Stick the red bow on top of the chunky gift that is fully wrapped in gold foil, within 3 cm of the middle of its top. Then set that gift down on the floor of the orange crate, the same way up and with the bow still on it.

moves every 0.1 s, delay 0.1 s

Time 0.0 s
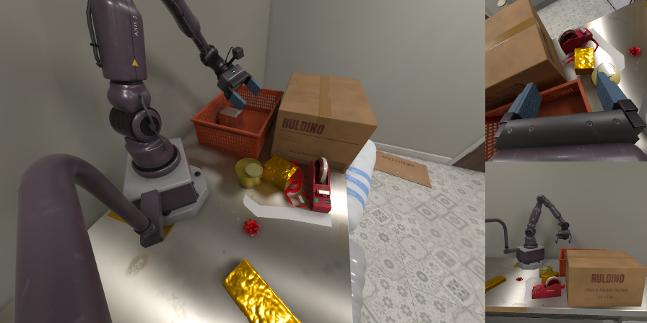C546 R507565385572557461447510416094e448484357

hold
R502506491501501501500
R505515478503502503500
R508524465503504505500
R511530456503506507500
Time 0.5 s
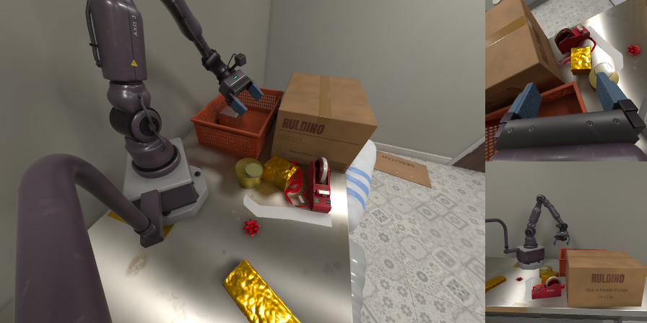C546 R509569378570560461444510417094e449483355

R512534451502507507500
R513534450502507507473
R512533450501508507500
R511533450501508507500
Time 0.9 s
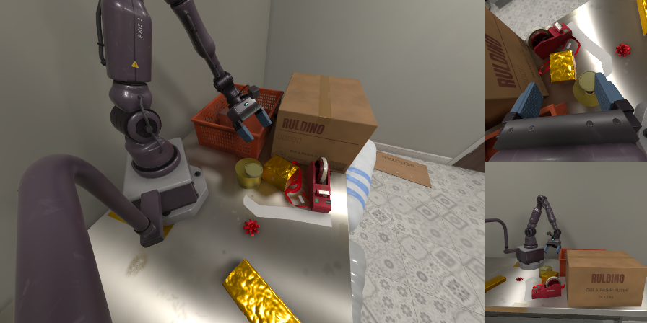C546 R515585354557569455434505425068e458486356

R509533450501509506500
R507532449501510506500
R503531448501510505500
R499530447501511505500
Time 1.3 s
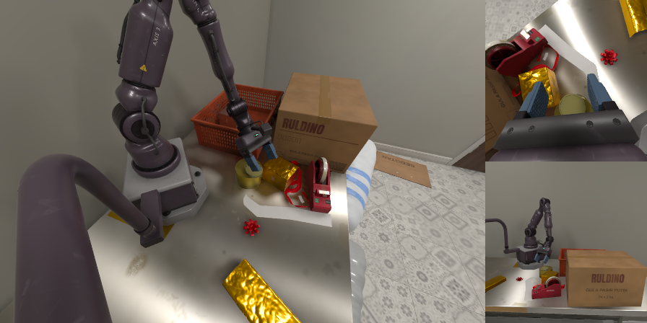C546 R518600332543574449424500436067e472493359

R491529448501512504500
R484528449502512502500
R479528452502511500500
R478529458501510499500
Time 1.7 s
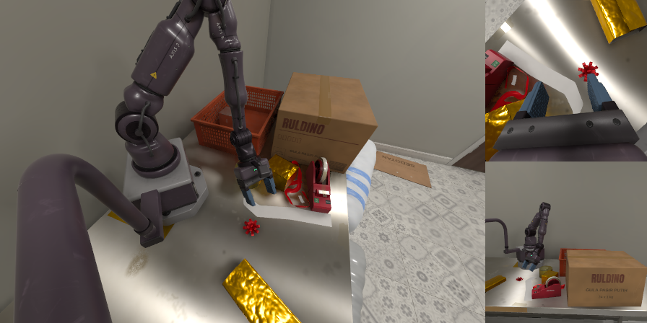C546 R513611312532577444414498449067e484500356

R484528468501507499500
R492525479501504499500
R498516489
R500506497
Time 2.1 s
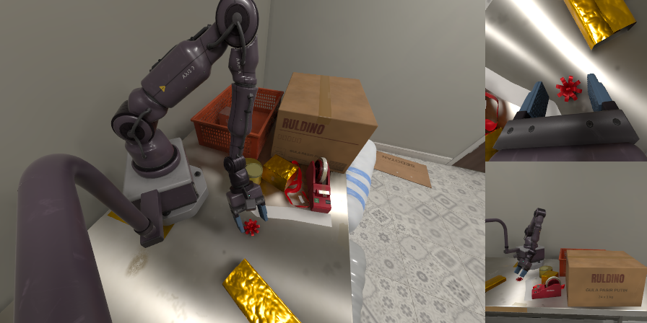C546 R508622299527577443410500457067e498510343

R501501500
hold
hold
R501506500
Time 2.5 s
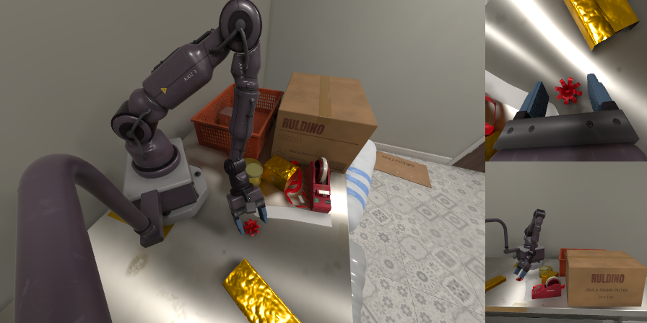C546 R508623299528577443410500457067e499512342

R502516499
R502517498
R501510499
hold
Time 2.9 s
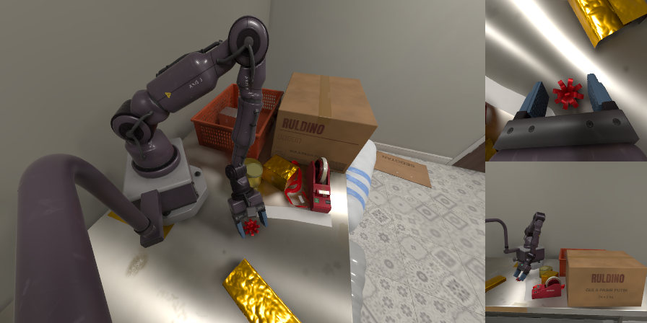C546 R508629298528577443410500457067e502517341

hold
R500500500500500500482
hold
hold
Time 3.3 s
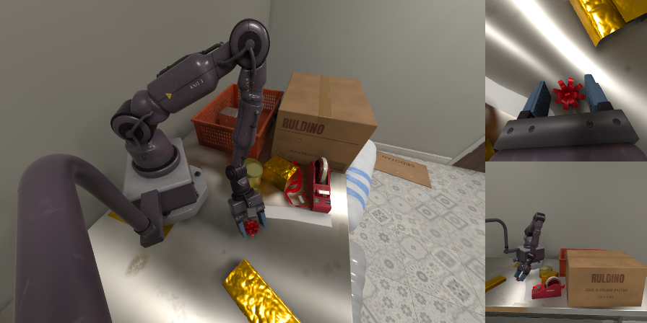C546 R509629299528577443410500457052e503518341

hold
R500500500500500500497
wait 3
R502485504
R506470511500498500500
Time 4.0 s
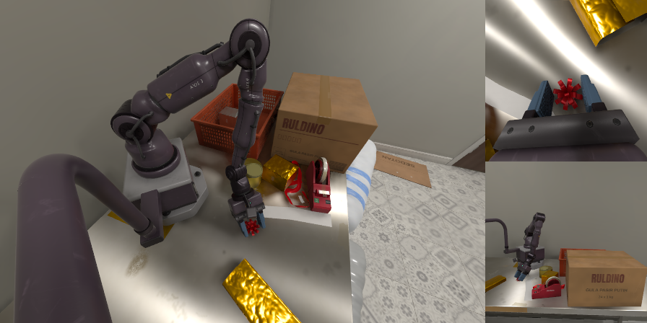C546 R509628299528577443410500457048e501516342

R513466524499495499500
R511479520
R505493508
R501500501500500500500
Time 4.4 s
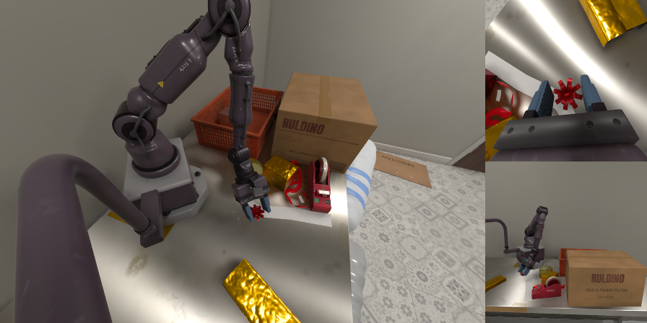C546 R513617306531576443412500453048e493507349

R500500500
R501498502
R507490513499498499500
R514482526498495498500
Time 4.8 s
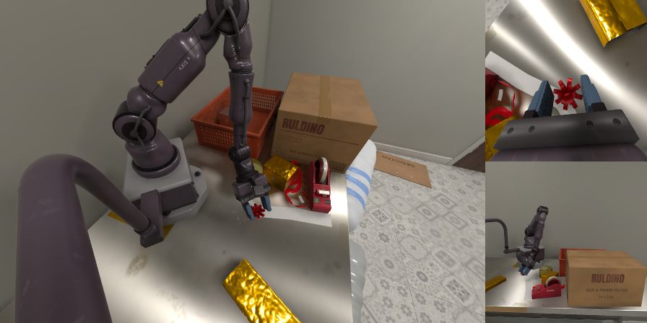C546 R513617306531576443412500453048e493506349

R520477537498492497500
R524475545499490498500
R525478550500489499500
R525483551500489501500
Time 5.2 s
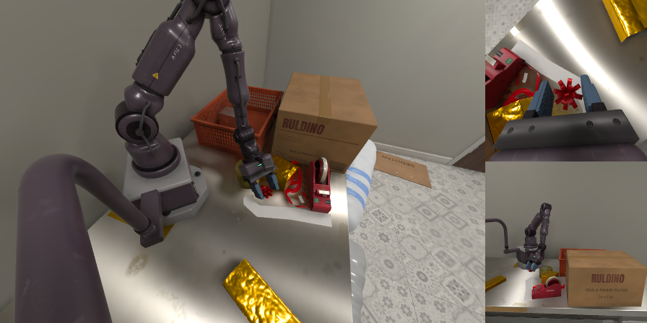C546 R521608322540574446418502443048e482500359

R525487552501488503500
R524490551502488503500
R520493543501490503500
R514495532501493502500
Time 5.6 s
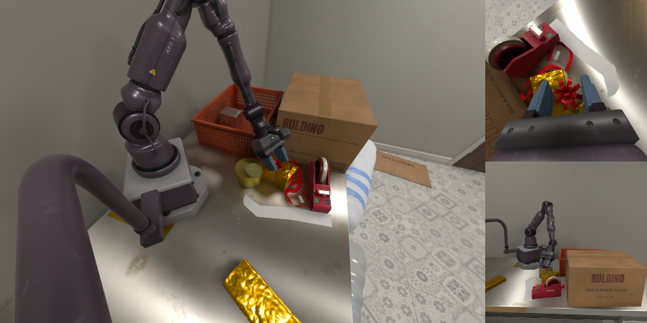C546 R532601347547576455430501428048e476497362

R507498517
R502500505500499500500
R500500500
hold
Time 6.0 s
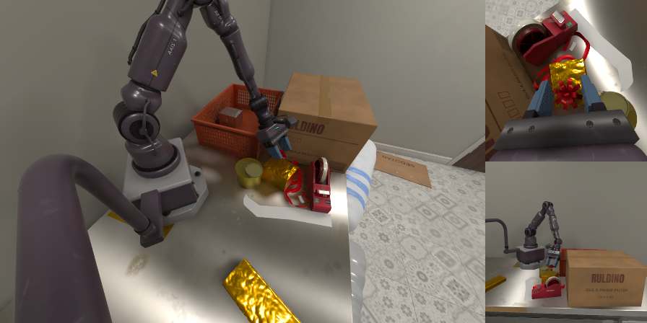C546 R535600353547577458433500425048e477497363

R502502498
R507513494
R510522492
R507523494
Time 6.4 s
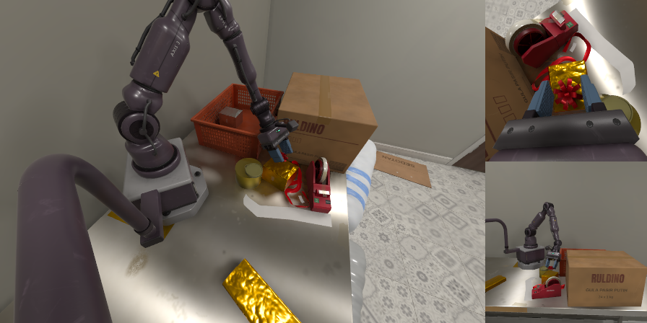C546 R537604351547577458433500425048e478499363

R503519497500499500519
R501510499
hold
R500500500
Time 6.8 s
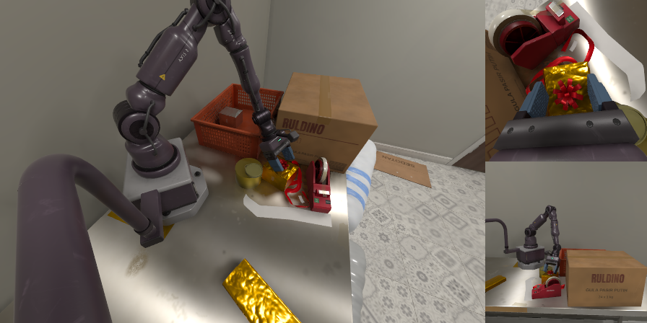C546 R539610350548577458434500425067e483505367

R500498500
R500490500
R501483499
R501485499
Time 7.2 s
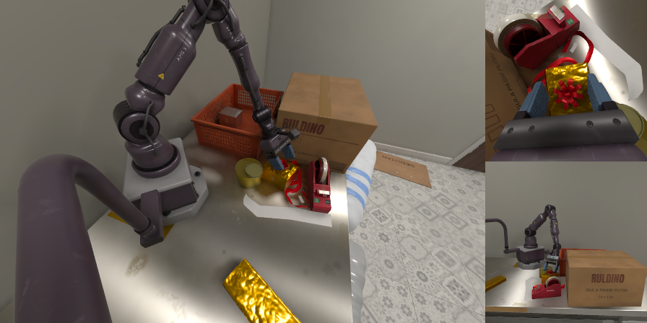C546 R539607350548577458434500425067e482504366

R500492500
hold
R500499500
R500500500500500500460
R500500500500500500460
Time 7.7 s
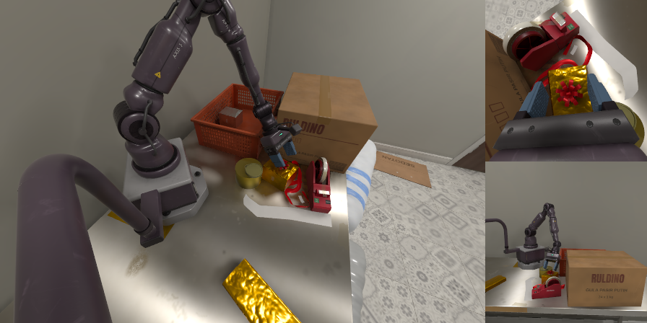C546 R539604350548577458434500425067e480501364

R500500500500500500460
hold
R500500500500500500460
hold
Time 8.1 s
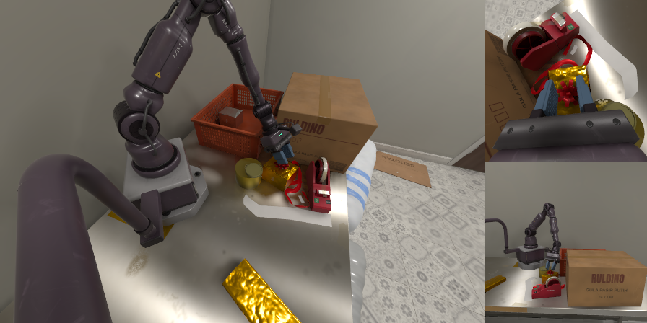C546 R539604350548577458434500425015e480501364

hold
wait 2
R500503500
R500505500
R500505500
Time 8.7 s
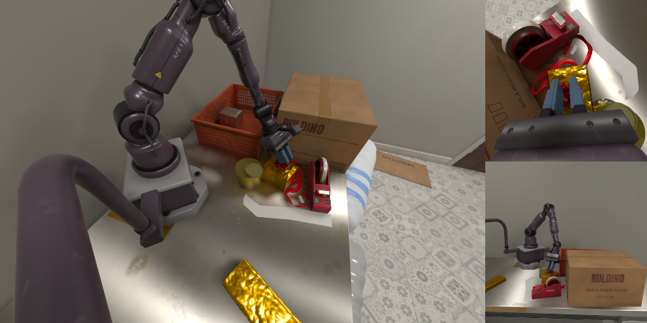C546 R539605350548577458434500425015e480501364

R500503500
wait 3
R500499500
R500497500
R500497500
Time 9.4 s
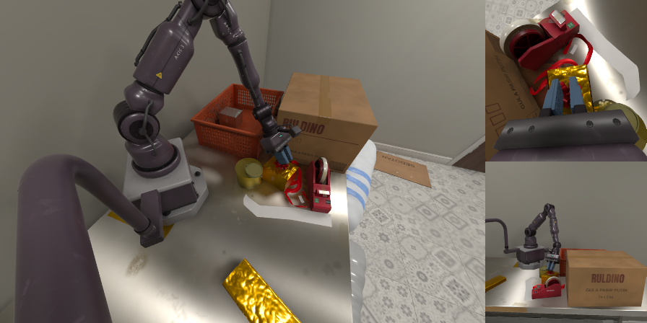C546 R539606350548577458434500425015e481502365

R500498500500500500540
R500499500500500500540
R500499500500500500540
R500500500500500500540
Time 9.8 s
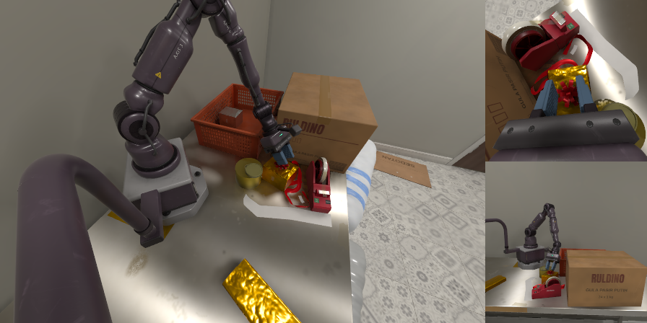C546 R539605350548577458434500425044e481501364

R500500500500500500531
hold
R500502500
R498512501501501501500
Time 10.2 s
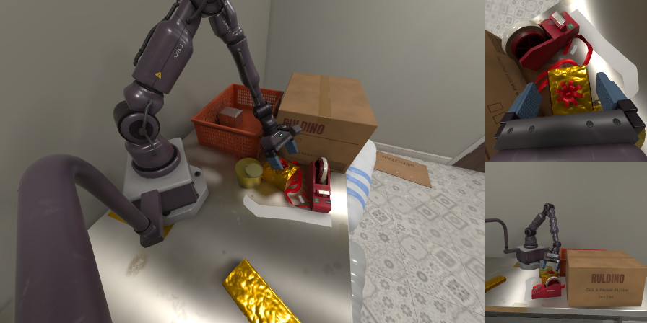C546 R539605350548577458434500425094e481501364

R497523501503501503500
R497529501503501503500
R498528501502500502500
R499523501502500502500
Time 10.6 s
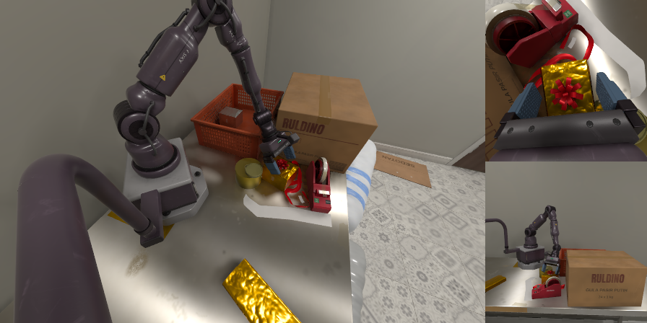C546 R538613350545580460433500426094e484506367

R500517500
R500509500
hold
hold
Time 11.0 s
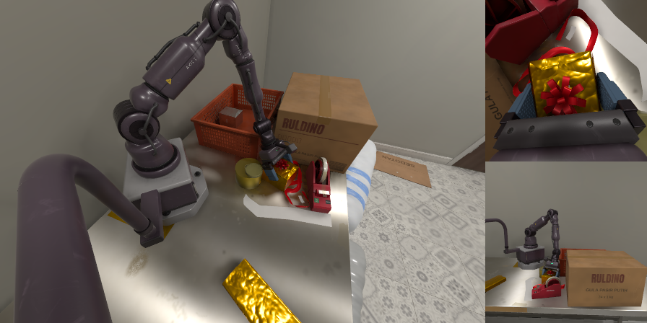C546 R538621350543581461433500426094e488512370

R500500500500500500497
hold
hold
R500500500500500500497
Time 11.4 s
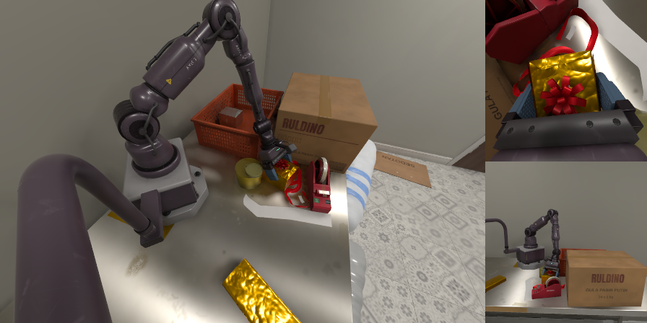C546 R538621350543581461433500426091e488512370

hold
R500500500500500500497
hold
R500500500500500500497
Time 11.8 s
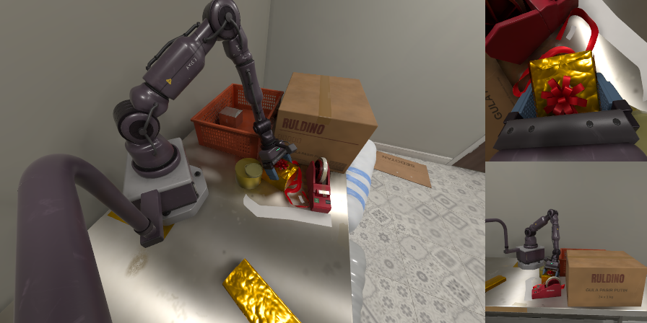C546 R538621350543581461433500426085e488512370

hold
R500500500500500500497
R500500500500500500497
R500500500500500500497
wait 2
R503487500500499500497
R508473500500497500500
R517465501500493500500
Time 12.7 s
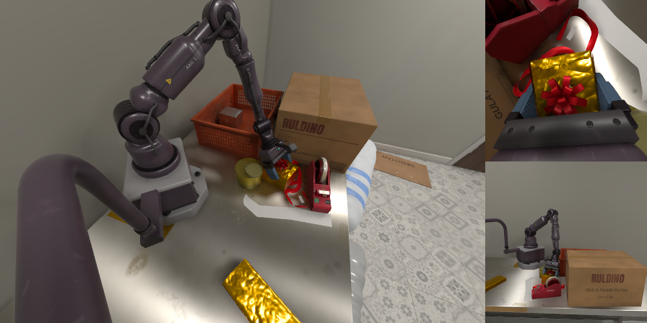C546 R538617351544581461434500425084e486508367

R521462501500488500500
R511459502500484499500
R495456504500481500500
R481454506500481500500
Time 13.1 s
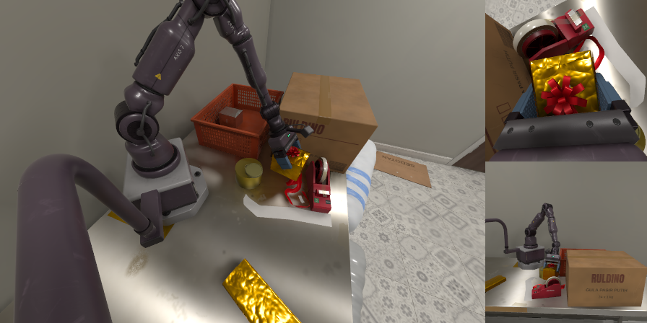C546 R544603351549581469447500415084e481499359

R472453507500481500500
R466455510500480500500
R463457514500480500500
R462462522500478500500
